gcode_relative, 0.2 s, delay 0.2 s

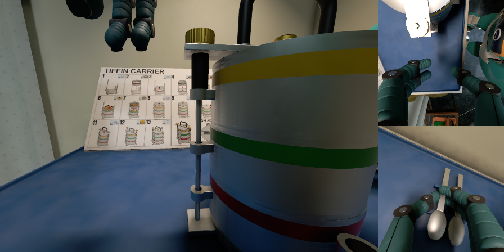R 609 -294 24, 26 -78 -57, -76 -53 38, 1, tips 0 -10 145, 12 4 145, -12 12 147. L 281 112 213, 1 0 -100, -97 -25 -1, 32, tips 0 25 145, 12 -24 147, -12 -24 147. Base. Head 16 11. Camera 190 26 152, 94 28 -18, 28 -96 0

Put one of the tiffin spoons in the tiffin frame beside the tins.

T1 G91 G1 X-1.8 Y5.4 Z25.6 A1.0 B4.5 C1.7 S0.0
T2 G91 G1 X0.0 Y0.0 Z0.0 A0.0 B0.0 C0.0 S32.0
